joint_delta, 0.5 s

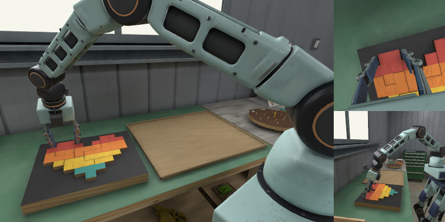R joints -29 58 -7 67 -12 40 51, 691 246 61, 33 -9 -94, -28 -96 0, 66. Torso joints 413. Camera -15 362 438, 70 -60 -37, -64 -77 3

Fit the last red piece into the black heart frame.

R517409518559514513471540
